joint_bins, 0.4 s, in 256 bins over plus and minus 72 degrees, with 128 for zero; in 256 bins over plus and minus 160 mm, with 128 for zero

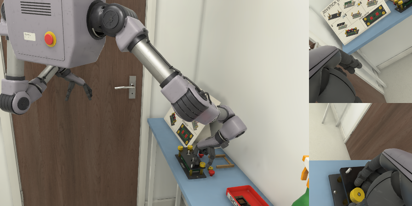R joints -10 50 76 91 -78 -105, 282 -508 865, -1 0 -100, 13 99 0, 30, tips 15 24 124, 22 69 126, 5 69 125, -11 40 66, -27 38 59. L joints -17 -2 139 25 -94 -39, 320 190 1019, 0 0 -100, -70 72 0, 96, tips 15 12 123, 26 -105 124, 5 -106 125, -16 -106 122, -40 -102 103. Torso joints 615. Base. Camera -721 -684 1484, 87 37 -34, 41 -91 6

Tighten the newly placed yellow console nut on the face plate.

127 129 129 129 130 129 46 128 132 128 127 121 128 128 122 128 128 128 128 128 128 128 128 128 128 128 128 128 255 128 128 128 128 128 128 128 128 128 128 128 128 128 128 128 128 128 128 128
